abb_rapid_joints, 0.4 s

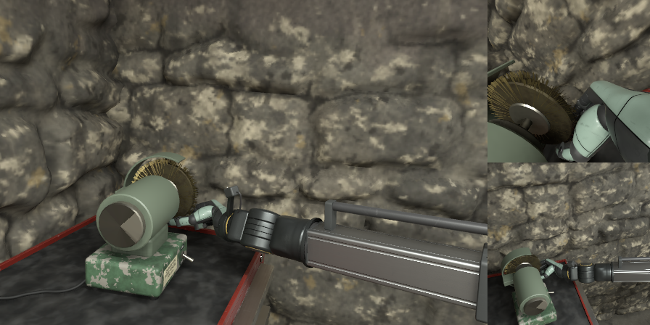R joints -69 84 158 217 -61 -13 144, 421 929 1042, -9 96 -26, 100 9 0, 21, tips 14 21 124, 15 71 126, 7 43 67, -10 41 60. Torso joints 651. Camera -298 611 1344, 95 23 -21, 25 -96 7
MoveAbsJ [-68.7,84.1,158.4,216.6,-61.1,-12.7,143.5], vmax, fine, tool0;
g_MoveTo 20.7;
Set_thumb [14.1,21.3,124.5];
Set_index [15.0,70.7,125.8];
Set_middle [6.8,43.3,67.4];
Set_ring [-10.0,40.7,59.5];
Set_torso [651.5];

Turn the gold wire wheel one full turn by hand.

MoveAbsJ [-67.8,84.4,146.6,204.7,-57.1,-12.2,139.3], vmax, fine, tool0;
g_MoveTo 20.9;
Set_thumb [15.1,21.7,124.4];
Set_index [15.0,71.6,125.8];
Set_middle [5.8,43.3,73.7];
Set_ring [-10.0,39.7,65.0];
